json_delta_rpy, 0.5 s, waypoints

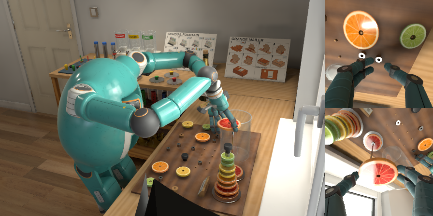R 553 -22 249, 28 27 -92, -69 72 0, 83, tips 0 -52 145, 12 47 146, -12 48 146. L 460 238 58, 17 -5 -98, -6 100 -6, 23, tips 0 21 145, 12 -19 147, -12 -19 147. Base. Camera 743 -1146 880, -34 83 -44, 93 35 -6

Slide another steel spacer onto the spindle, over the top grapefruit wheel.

{"right": {"position": {"x": 22.9, "y": -12.3, "z": -7.5}, "rotation": {"roll": -0.1, "pitch": -0.3, "yaw": -0.1}, "grip": 0.55, "thumb": {"thumb_x": 0.0, "thumb_y": 3.0, "thumb_z": -0.2}, "index": {"index_x": 0.0, "index_y": -2.2, "index_z": -0.1}, "middle": {"middle_x": 0.0, "middle_y": -3.3, "middle_z": 0.1}}, "left": {"position": {"x": -0.5, "y": -0.1, "z": 0.3}, "thumb": {"thumb_x": 0.0, "thumb_y": 0.4, "thumb_z": -0.1}, "index": {"index_x": 0.0, "index_y": 0.3, "index_z": -0.1}, "middle": {"middle_x": 0.0, "middle_y": -0.1, "middle_z": 0.0}}, "base": {"forward": -0.1, "left": 0.0, "turn_left": 0.0}}
